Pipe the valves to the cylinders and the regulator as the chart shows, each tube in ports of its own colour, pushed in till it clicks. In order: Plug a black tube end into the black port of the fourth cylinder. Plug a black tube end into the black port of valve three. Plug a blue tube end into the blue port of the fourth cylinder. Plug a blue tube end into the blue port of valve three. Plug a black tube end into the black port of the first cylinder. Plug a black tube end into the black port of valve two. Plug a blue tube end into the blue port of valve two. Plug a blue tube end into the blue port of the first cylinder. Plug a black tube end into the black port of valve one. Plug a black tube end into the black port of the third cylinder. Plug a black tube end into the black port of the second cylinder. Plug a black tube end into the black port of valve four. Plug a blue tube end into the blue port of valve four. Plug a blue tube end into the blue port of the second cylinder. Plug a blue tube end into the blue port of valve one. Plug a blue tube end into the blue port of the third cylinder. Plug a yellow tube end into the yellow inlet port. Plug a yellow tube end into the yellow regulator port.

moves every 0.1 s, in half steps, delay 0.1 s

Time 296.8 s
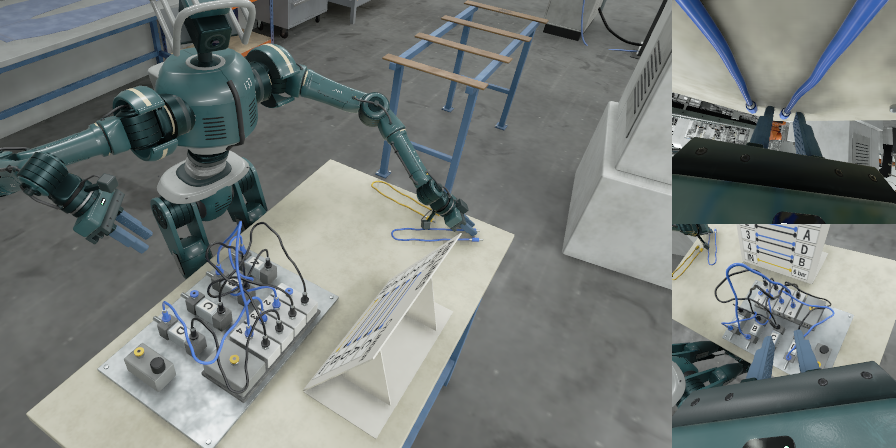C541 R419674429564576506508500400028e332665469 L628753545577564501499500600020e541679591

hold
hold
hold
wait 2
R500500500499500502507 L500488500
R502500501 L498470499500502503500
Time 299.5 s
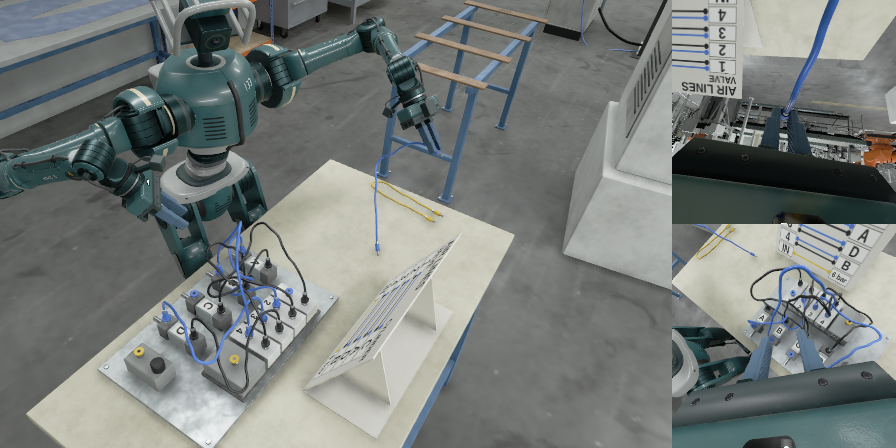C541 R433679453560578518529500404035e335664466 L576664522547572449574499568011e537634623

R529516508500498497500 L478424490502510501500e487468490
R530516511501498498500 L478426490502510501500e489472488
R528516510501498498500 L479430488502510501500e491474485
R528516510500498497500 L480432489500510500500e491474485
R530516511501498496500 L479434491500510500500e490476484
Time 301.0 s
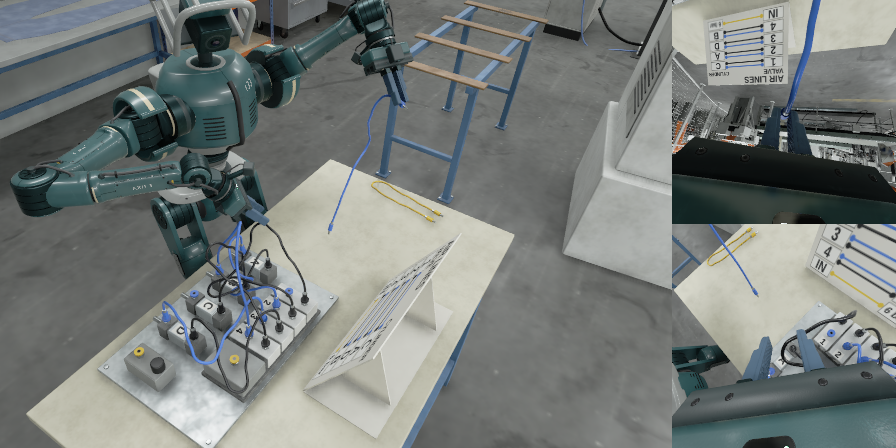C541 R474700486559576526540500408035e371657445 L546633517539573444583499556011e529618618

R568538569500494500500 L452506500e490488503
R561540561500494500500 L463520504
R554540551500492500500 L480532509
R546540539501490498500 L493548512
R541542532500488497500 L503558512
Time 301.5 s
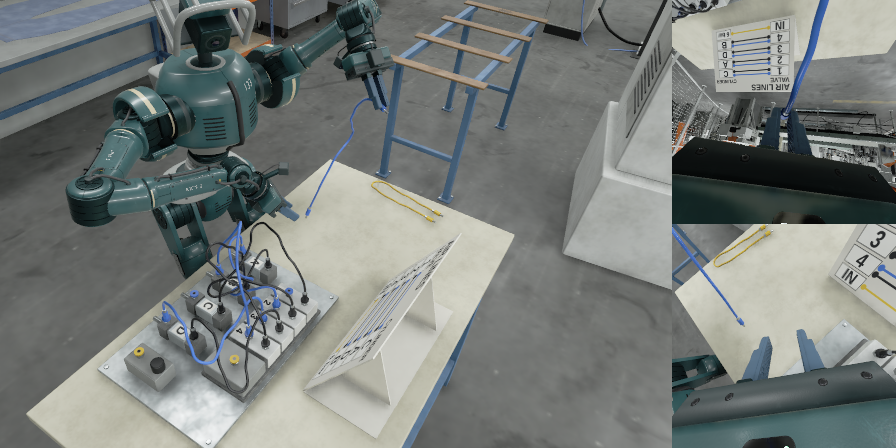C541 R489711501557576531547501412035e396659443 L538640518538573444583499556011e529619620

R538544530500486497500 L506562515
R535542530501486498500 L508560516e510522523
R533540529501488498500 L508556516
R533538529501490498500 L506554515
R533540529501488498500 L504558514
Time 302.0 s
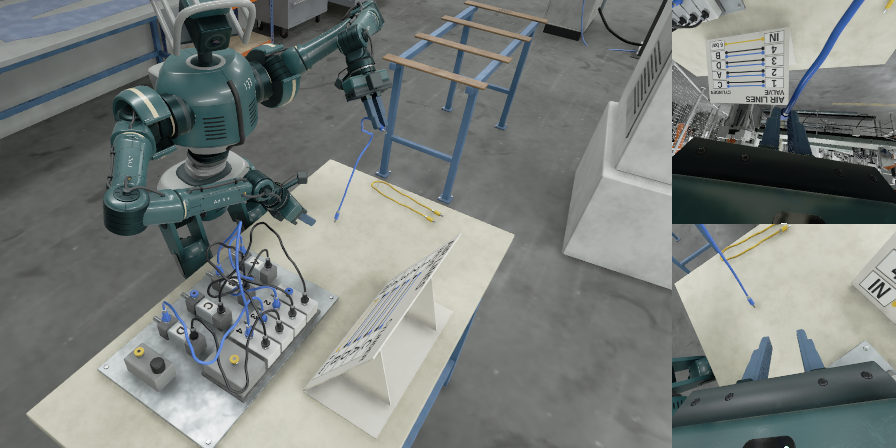C541 R499722509554575538557500418035e410666445 L540656522538573444583499556011e532626626

R533538526501488498500e543520514 L504554514
R525530520501492498500e534512512 L504542511
R517518514500494497500 L502526507
R506508505 L500512503
R502502501500500500500
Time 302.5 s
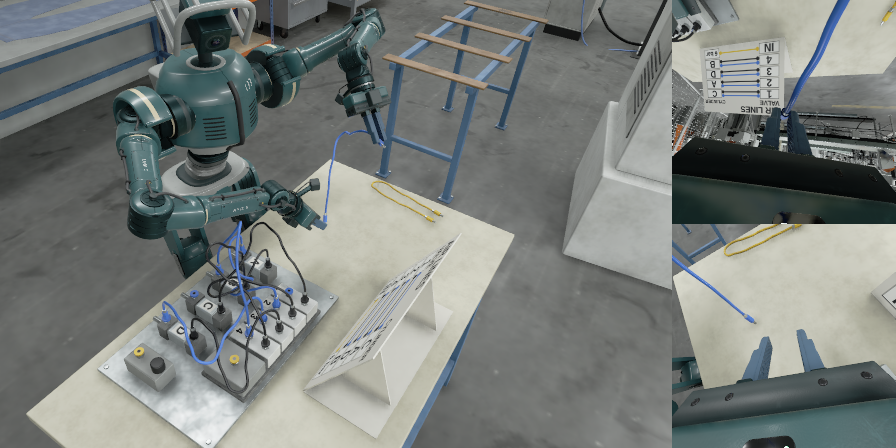C541 R504729514552574542563500422035e417669447 L541665524538573444583499556011e534631629

hold
hold
hold
hold
L502498501
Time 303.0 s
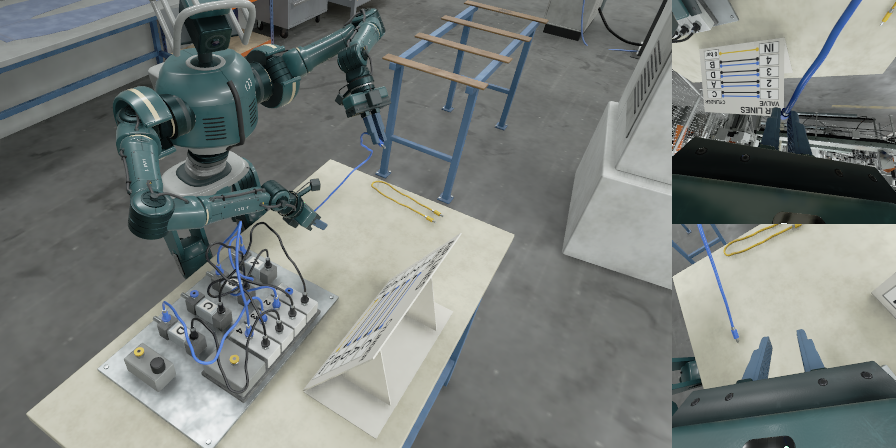C541 R504729514552574542563500422035e417669448 L541665524538573444583499556011e534631629

hold
hold
hold
hold
hold
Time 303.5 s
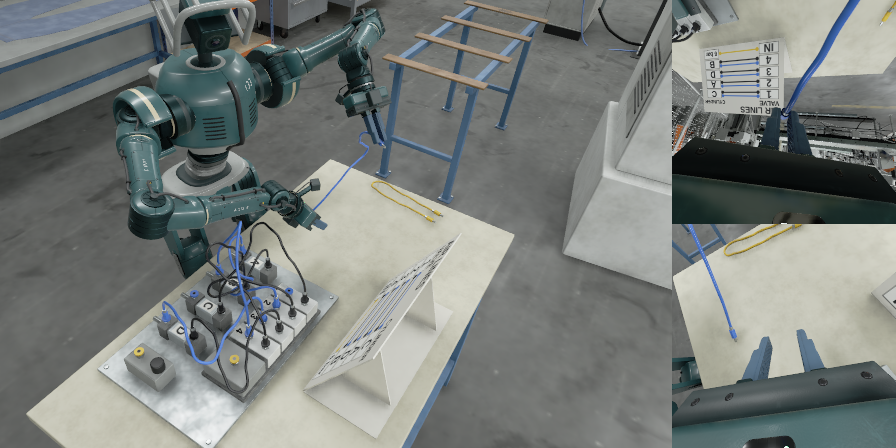C541 R504729514552574542563500422035e417669448 L541665524538573444583499556011e533631629

hold
hold
hold
hold
hold
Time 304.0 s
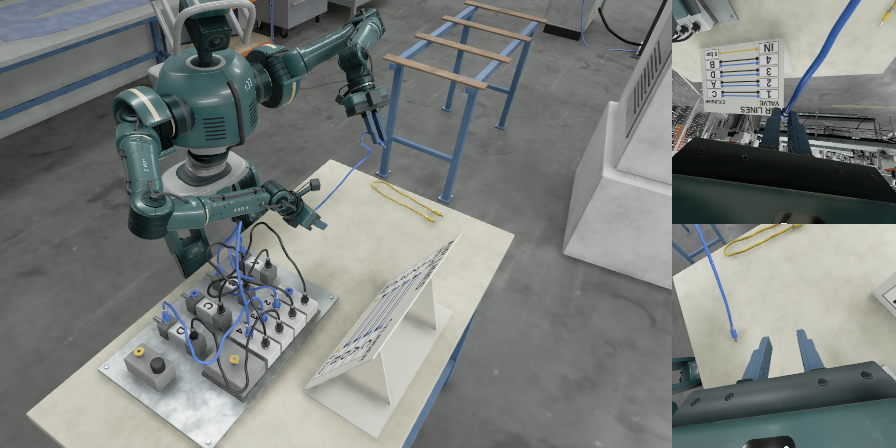C541 R504729514552574542563500422035e417669448 L541665524538573444583499556011e533631629

hold
hold
R492502514494504508500
R482504532486510517500
R471506556479518529500
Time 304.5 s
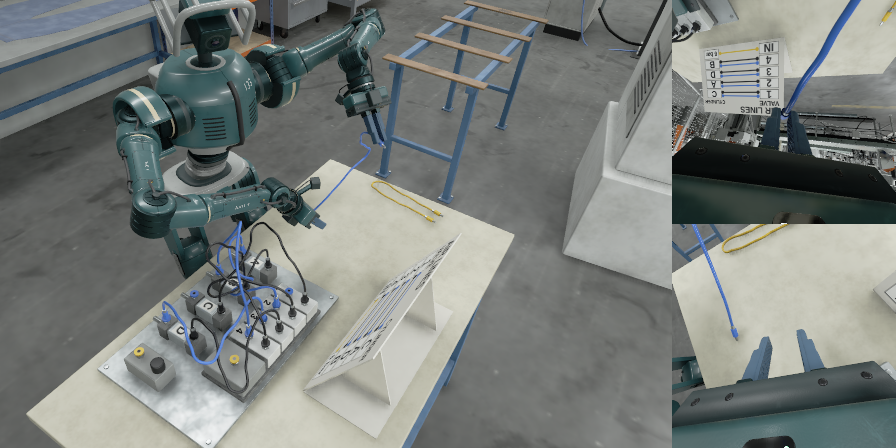C541 R503729517549579537560500420035e421668449 L541665524538573444583499556011e534631629

R461512571475526541500
R462518577471528546500
R467530576473528547500
R477546577478526547500e607500603
R485560573482524545500
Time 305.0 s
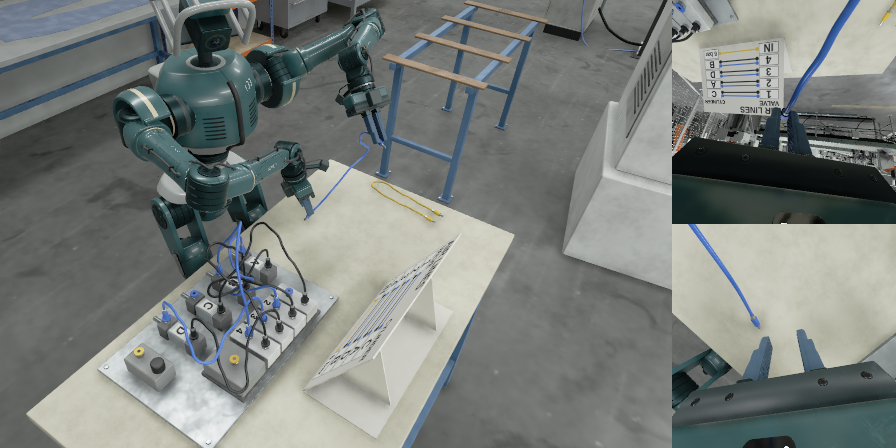C541 R494736537518598508539500408035e449663469 L541665524538573444583499556011e534631629

R494560562486520537500
R499558553490516528500
R507550533495510516500
R512542517498504509500
R512528507
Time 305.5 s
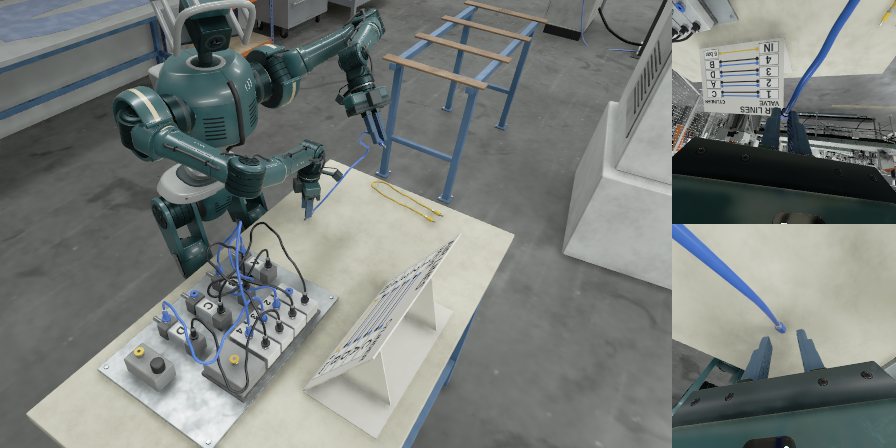C541 R495750549495600498527500404035e460673488 L541665524538573444583499556011e533631629

R509520502501500498464
R504510501
hold
R502498501500500500500
hold
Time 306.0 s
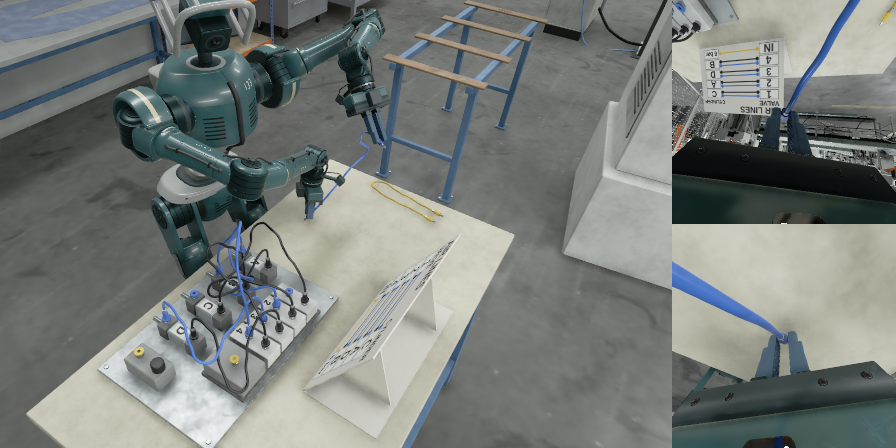C541 R496753549495600499527500404011e461674489 L541665524538573444583499556011e533631629

R500500500
hold
hold
hold
R500496500 L498500499502498501500
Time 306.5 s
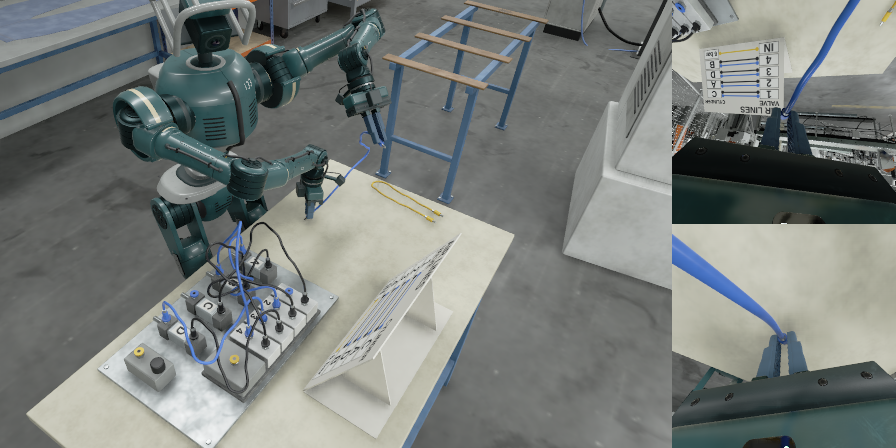C541 R496753549495600499527500404011e461674489 L541665524538573444583499556011e533631629

R498480499 L492500491506490505500
R497460495 L485500480511480509500
R486436479499500504500e494458475 L475502467519468515500e489442414
R473418463498500506500 L468502459524460522500e481436393
R458418444498500509500 L467502458523460523500e478450393
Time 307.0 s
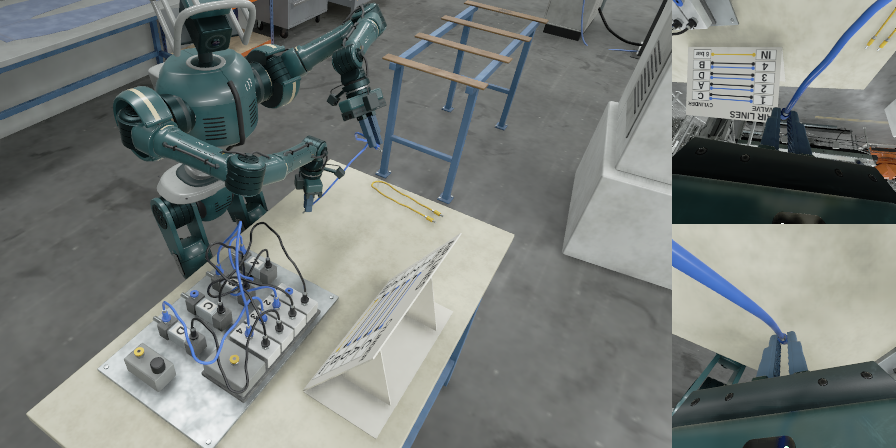C541 R493740545493600498527500404011e459666484 L536665518540584463569500573011e531620612

R448428428497500513500 L470502463519464521500
R442432418496500515500 L472502465517466521500
R438430414496500515500 L470502463514464524500
R436428410496500515500 L472502462513464526500
R436428410495500516500e434454442 L472502462510464526500
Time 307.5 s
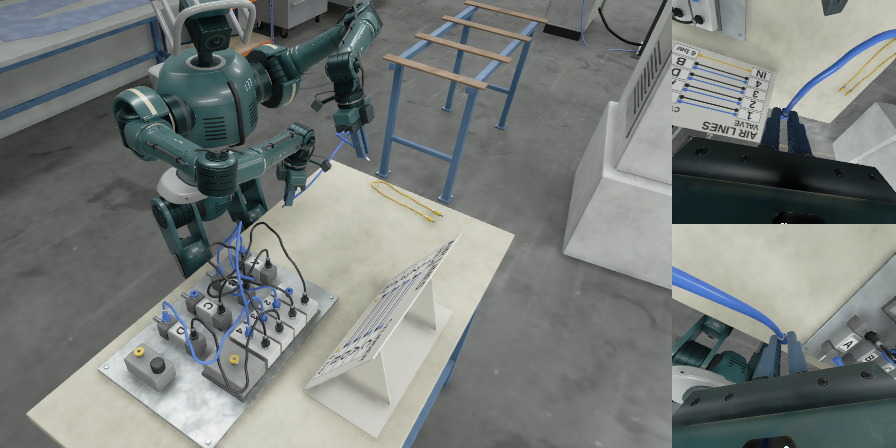C541 R478721524482598495527500404011e445655465 L528666508528595488541500591011e526616589

R436428410495500516500e429452448 L470502463509462527500
R436428413496500515500 L470502463507464526500
R438430414496500515500 L472502465506466528500e484510446
R441434417496500512500e419454466 L473502466504466527500
R438434417498500503500e397448466 L473502463500462528500
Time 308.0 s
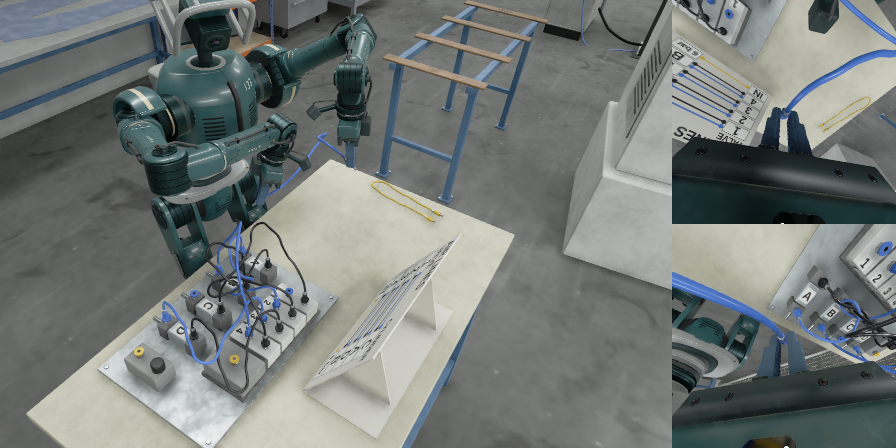C541 R461701501471595492527500404011e424643453 L521667498504600500509500600011e522618573

R431436417502500491500 L468504459499460530500
R427444419508502473500 L465502457498458532500
R427452421511502460500 L465502457495458532500
R427456424512502453500 L467502458491460531500
R429456428512504450500 L467502461488460531500
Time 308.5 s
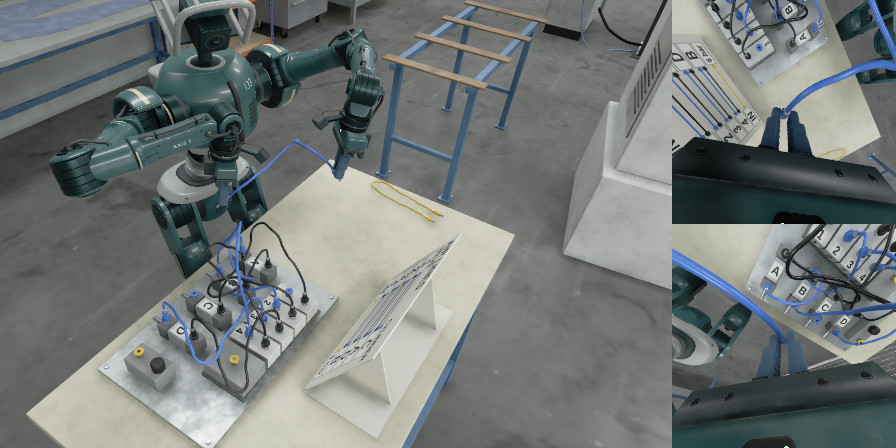C541 R442687479498600500525500403011e378645445 L512667487476597493471500596011e522625565

R429458428513504449500 L468502459488458531500e512514507
R426456426514502447500 L465504457485456532500e518516512
R423454423512502446500 L464504456482456529500e528526520
R424452422511504445500 L464502456478456528500
R428456427511504448500 L468502459477458525500
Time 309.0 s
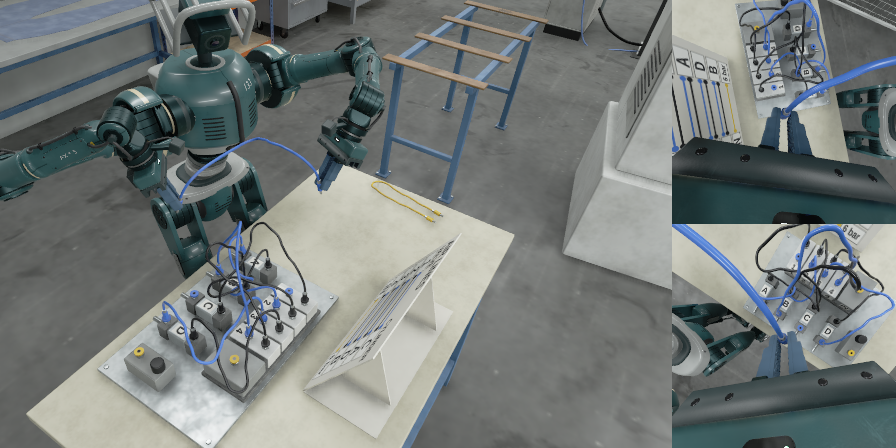C541 R422675459546588511522500403011e334665467 L502668475459584465435500576011e527630569

R446468446508502461500 L475500470483470518500
R466482465504502475500 L485502480488482511500
R488494486 L496502492493492505500
R500498497 L501500498
hold
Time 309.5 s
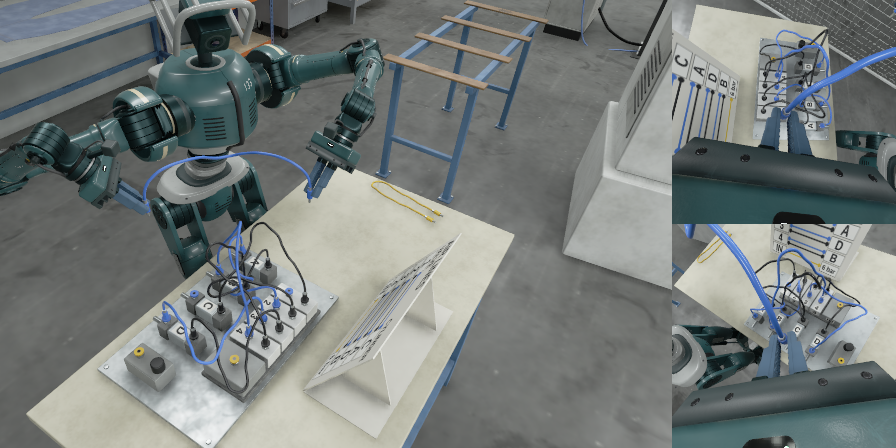C541 R414670451563577513521500402011e327671477 L499669471458576450424500565011e530632573

hold
hold
R500500500
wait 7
R506520502 L495520496
R513544503501500498500e496512512 L492544491
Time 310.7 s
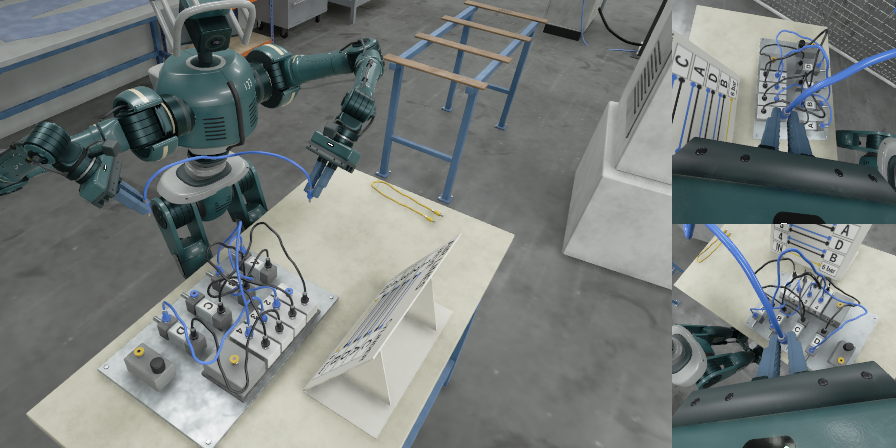C541 R414670451563577513521500402011e326671477 L499669471458576451424500565011e530632572

R522576502 L487578484
R530602504 L481604479e501538473
R533620506 L477622477e498546468
R536624506500500497500 L477624474e494552462
R535624505 L477624474
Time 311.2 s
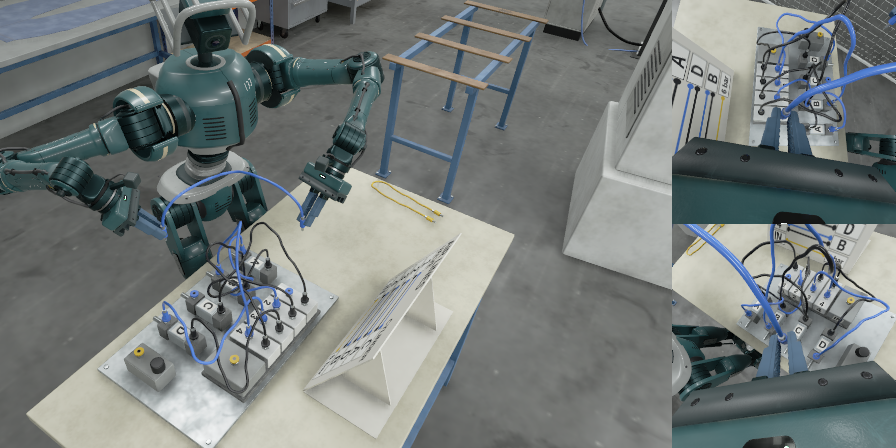C541 R421695453563576514521500402011e324673482 L494694466458576451424500565011e530643565

R533624506 L479624475
R531616507500502500500 L479614478
R527600504e517490472 L484598482501498498500e481554469
R519570502 L487570487e485536478
R510542500 L492542491e490524487
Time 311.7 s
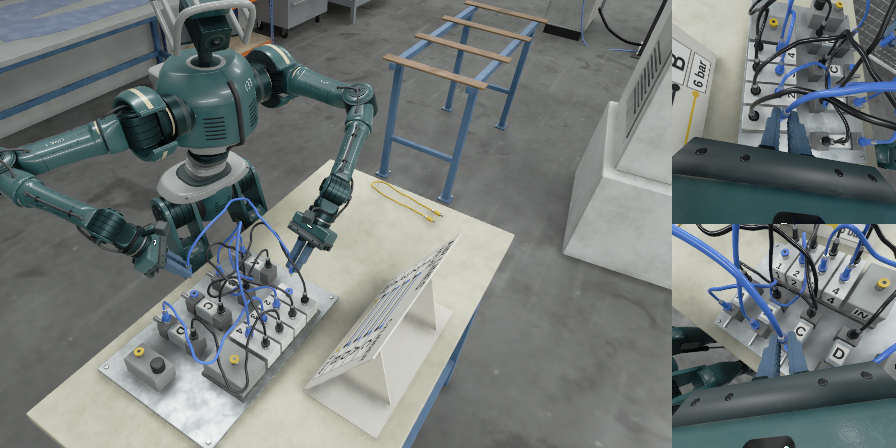C541 R429725455564575514521500402011e327670476 L489724460458577451424500565011e526659556

R504520501 L497520498e495510493
L500506500e498500499
hold
R498500499
hold
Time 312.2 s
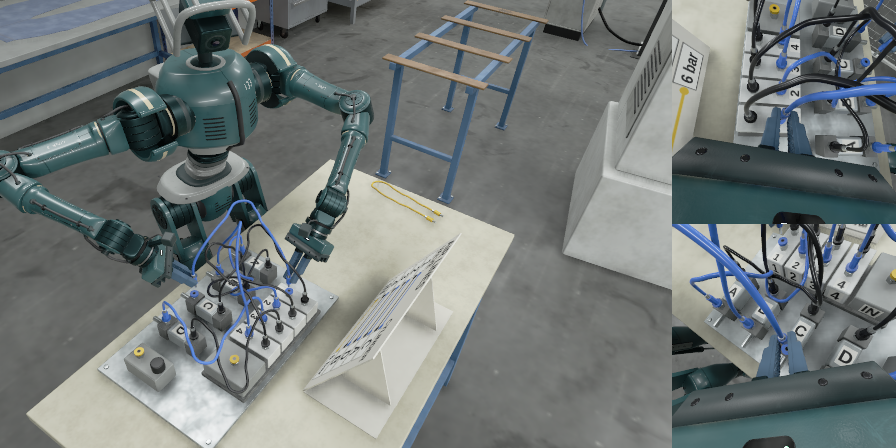C541 R430729455564576514521500402011e327670475 L488728459458577451424500565011e526661555

hold
hold
hold
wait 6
R499506502500500497500 L500502500
R496512502 L501506498499500502500
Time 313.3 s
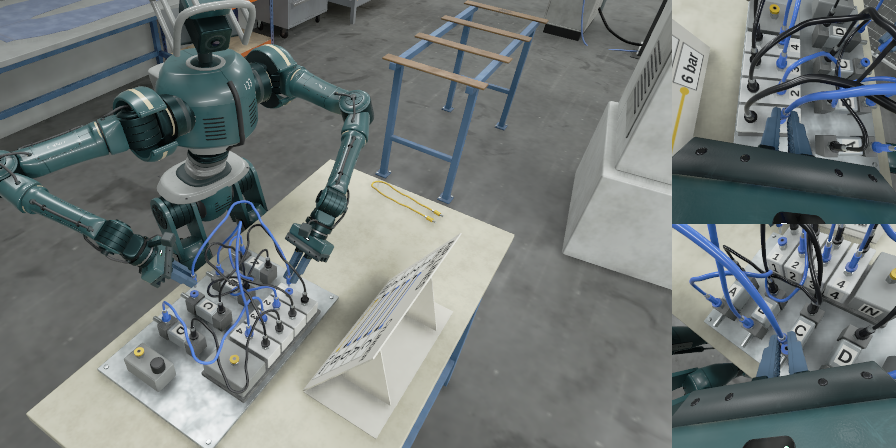C541 R430729455564575514521500402011e327670476 L488728459458577451424500565011e526661555

R492520501 L501510498
R492526501501500498500 L501514498
R494526501 L498516499
R497524500 L498518499
R500518500e505490491 L500516500
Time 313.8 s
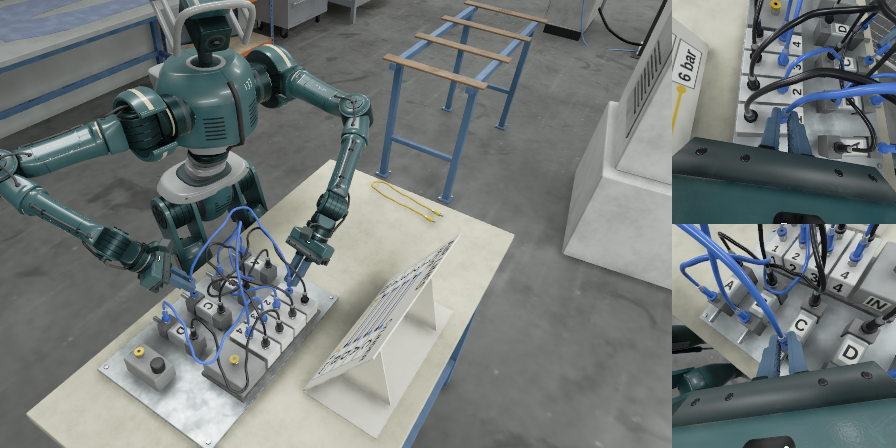C541 R428735455565574514521500402011e327670476 L488731458458576451424500565011e525664555

R500512500e505486491 L500512500
hold
L500504500500500500500
L500504500
hold
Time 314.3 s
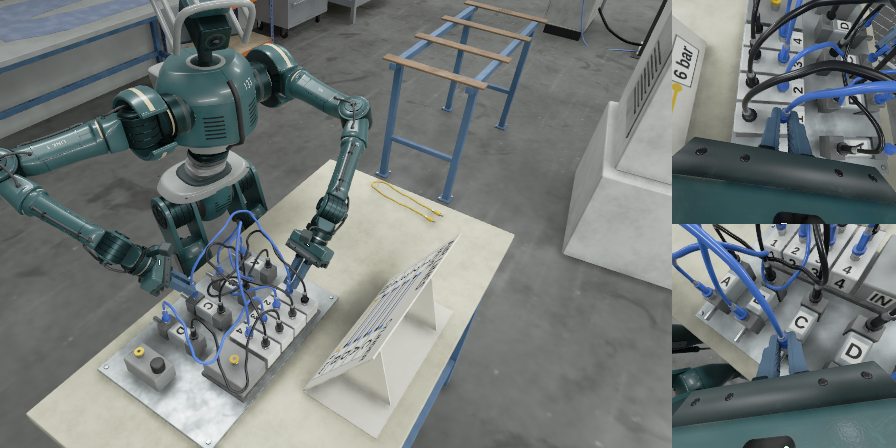C541 R428737455566574514521500402011e328668474 L489732459458576450424500565011e525665555

hold
R500508500 L500510500
R500516500 L500518500
R500522500e508488486 L500524500
R501526498 L500526500
R501528498 L500528500
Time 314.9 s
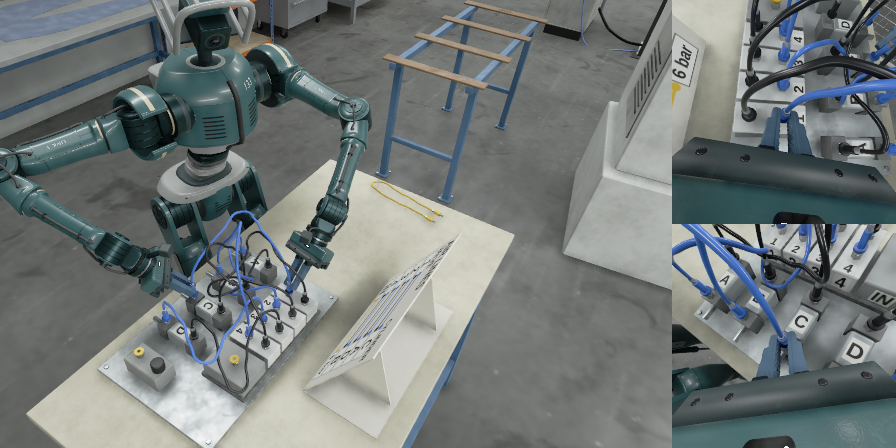C541 R428739455566574514521499402011e329667473 L489734459458575449424501565011e525667555

R501524498 L500526500
R500520497 L500518500
R500514497 L500514500
R498508499 L500506500
R498500499 L500500500
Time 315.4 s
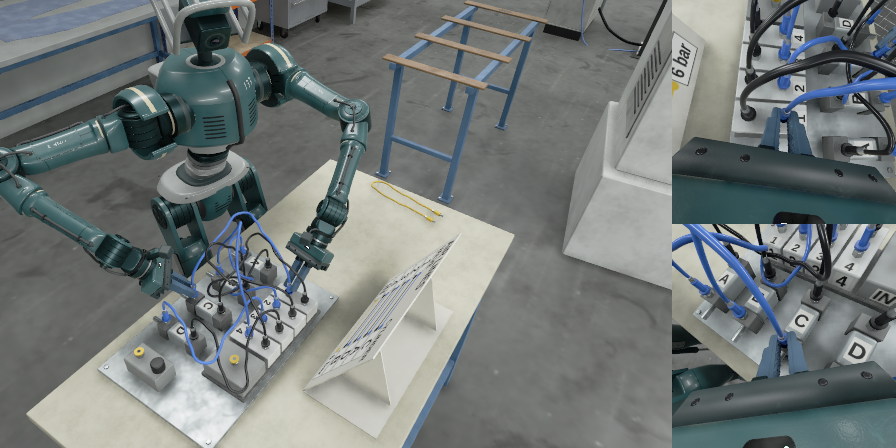C541 R428739455566573514521500402011e329667473 L489735459457575449424501565011e525667555

L500498500
hold
hold
R498500499500500500515 L500498500500500500514
R498500499500500500513 L500498500500500500513
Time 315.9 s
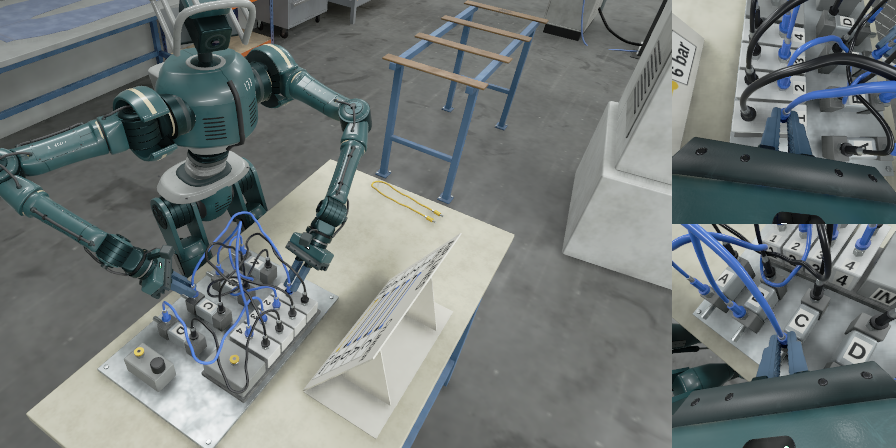C541 R428739455566574514521500402011e329667473 L489735459458576450424500565012e525667555

hold
hold
R498496499 L503496502
R491488498 L507490508
R481470498 L513472516e514474514
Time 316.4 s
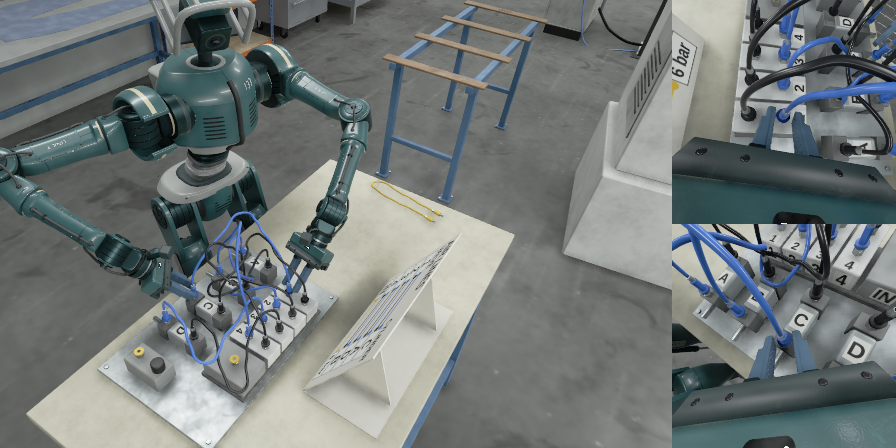C541 R427738455565574514521500402024e328667474 L489734459458576450424500565024e526666556

R471450495500500497500 L520450523
R471428495501498496500 L521428522501500498500
R480408497501496493500 L515414517504500498500e509436520
R490396500502494491500 L508404509505500497500
R494390501503494490500 L505398507507500495500
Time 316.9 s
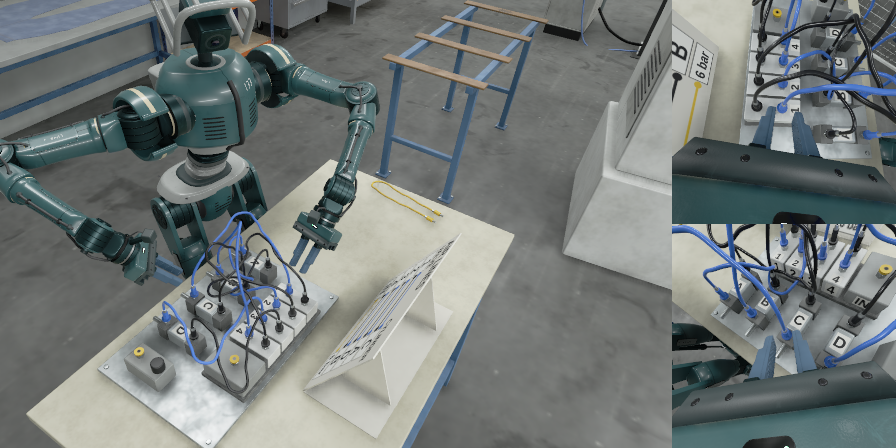C541 R421720454568571515523500403024e321669486 L493717464459577451424500565024e529651561

R497386500503494490500 L506396505505500497500
R497384500504494488500e502514501 L506394505505498497500e488438511
R497384500504492488500e506514492 L506394505505498497500e483436509
R497384500503492487500e509506482 L503394505505500497500e481442505
R499400502503494490500e513502477 L505410504504500495500
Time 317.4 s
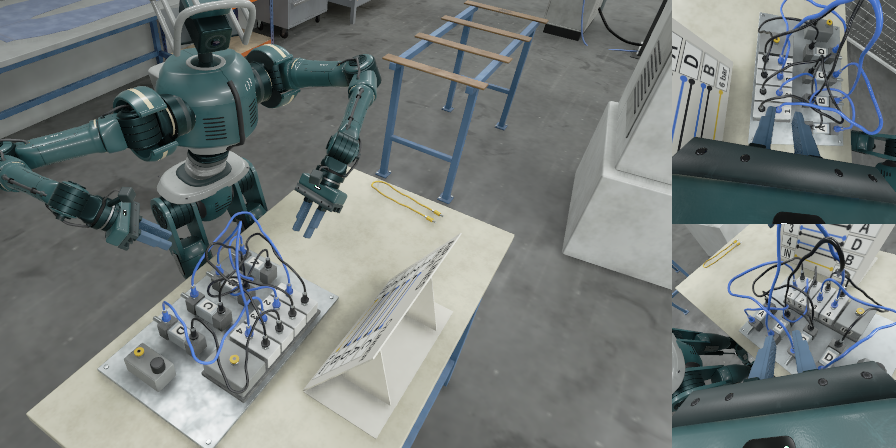C541 R420689454574564521528500404024e321671485 L494688465462581455423500564024e526635564

R500432500502496494500 L503440502502500497500
R500464500501498496500 L502468501
L501488498
hold
R501500498
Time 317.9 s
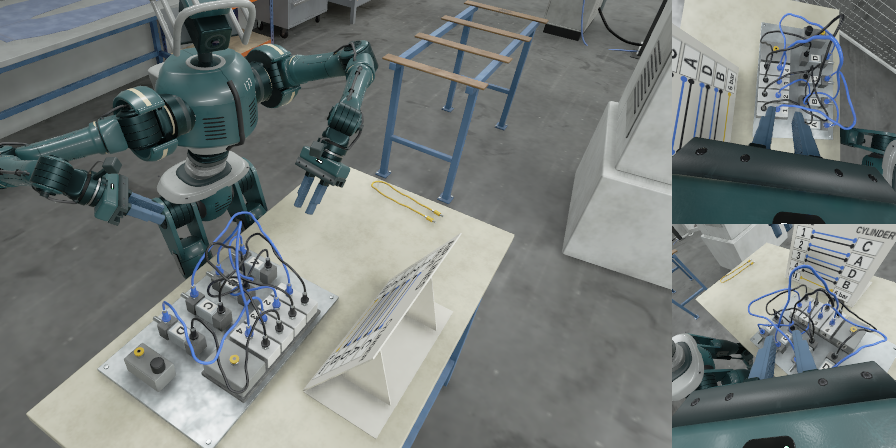C541 R420677454576560524530499405024e323671483 L495676466464582456423500564024e524631565

hold
hold
hold
L499502502
hold
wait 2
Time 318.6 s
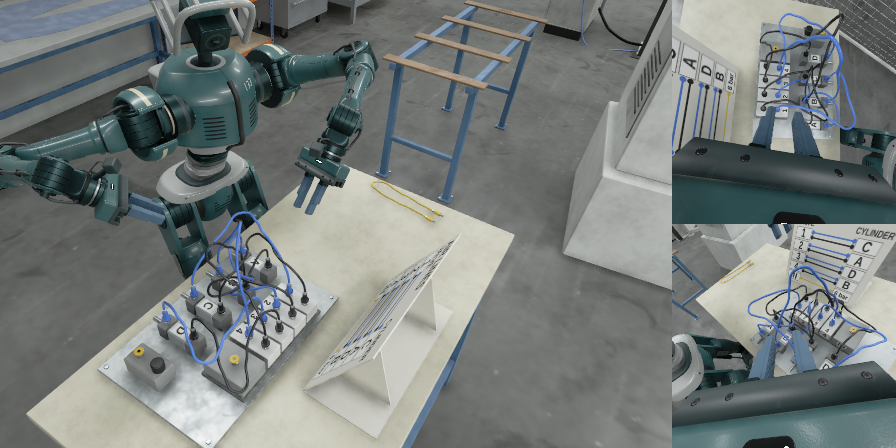C541 R420676454576560524530499405024e323671483 L495676466464582456423500564024e525631565

B500502500
B497506502
B494512504
B491519507
B488525509
B486530510
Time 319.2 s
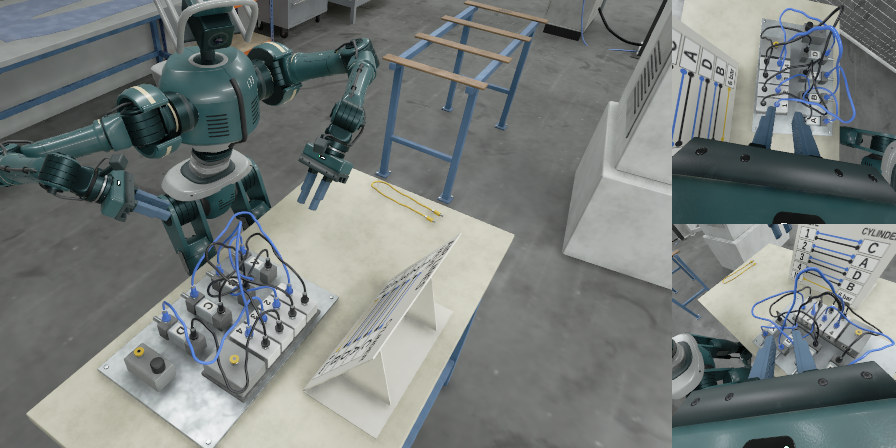C541 R424677460576560525531500405024e327671489 L498676473464582456422500563024e527631575

R500498503 B484532511
B483534512
B483535512
B484534512
B485532511
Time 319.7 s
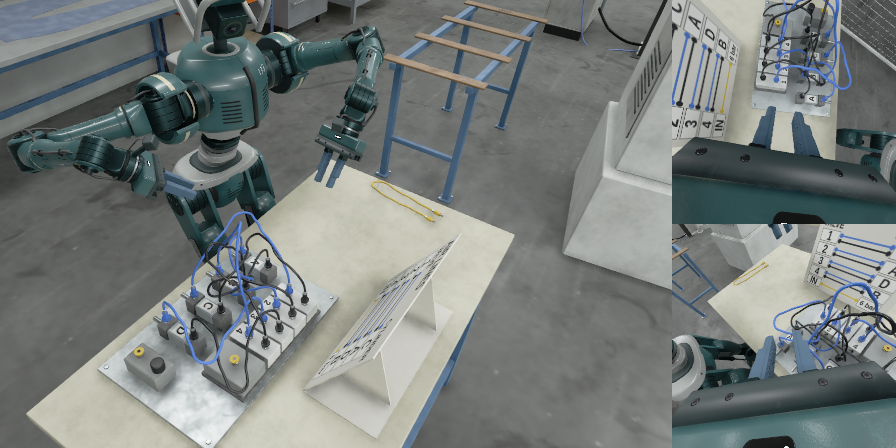C541 R434676480575560528535499407024e336671505 L508676496466582454419500559024e532631599

B486529510
B488524508
B491518507
B494512505
B497506502
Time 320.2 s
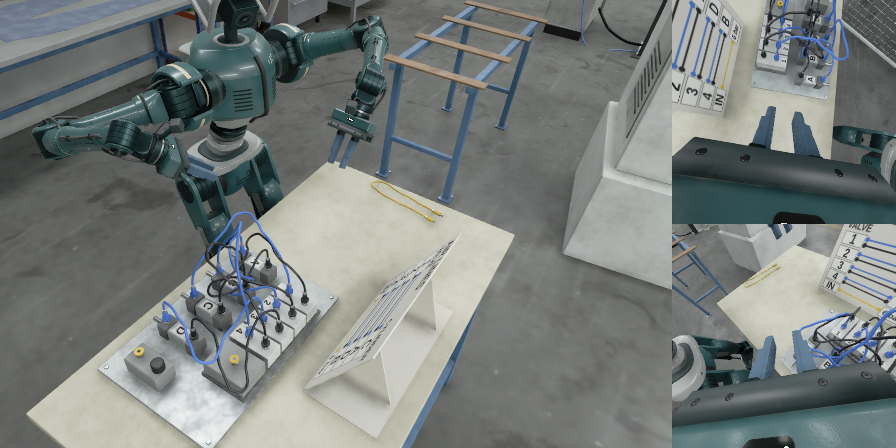C541 R441676495574560530539499408024e341671515 L514676514468582453418500557024e535631615

hold
hold
hold
hold
R500500500500500500504 L514500511507510495504
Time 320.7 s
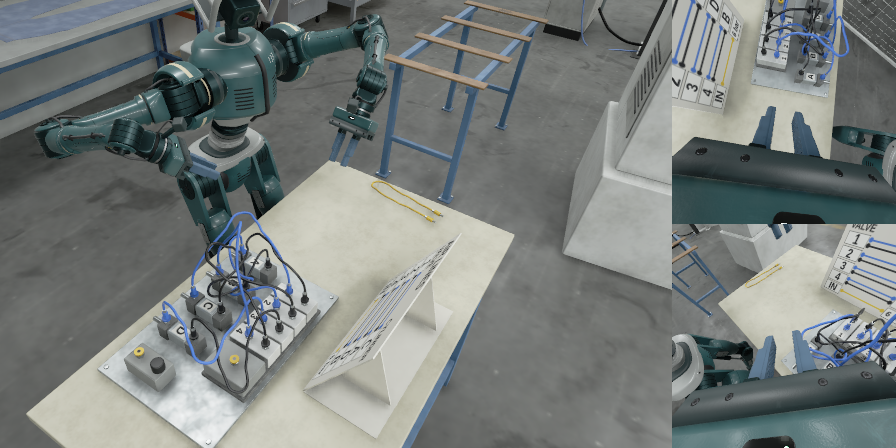C541 R441676495574560531539499408024e341671515 L514676514468582453417500556024e535631615

R500500500 L533500523514520488500
R499500502 L558500539522536479500
L579500555529550470500e479500468
R497500500 L588500563530554465500e475492467
L588498563528554461500e477488477
